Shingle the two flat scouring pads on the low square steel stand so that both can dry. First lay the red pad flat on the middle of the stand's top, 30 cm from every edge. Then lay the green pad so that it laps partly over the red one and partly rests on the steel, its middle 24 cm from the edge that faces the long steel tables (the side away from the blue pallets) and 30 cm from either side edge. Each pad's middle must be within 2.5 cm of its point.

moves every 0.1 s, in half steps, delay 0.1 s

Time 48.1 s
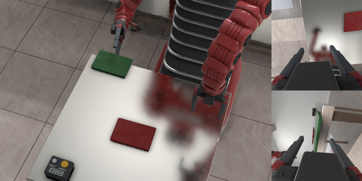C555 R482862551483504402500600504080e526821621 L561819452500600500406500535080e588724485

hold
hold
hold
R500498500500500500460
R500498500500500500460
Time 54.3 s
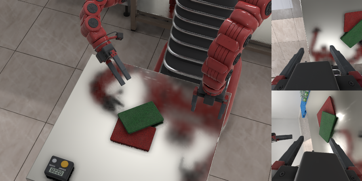C555 R494835497554544428476590537080e488802585 L561819452500600500406500535080e588724485

hold
hold
hold
hold
hold
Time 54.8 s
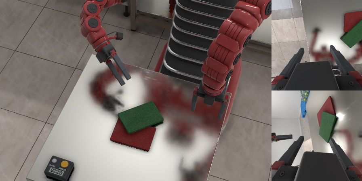C555 R494835497554544428476590537080e488802585 L561819452500600500406500535080e588724485

done
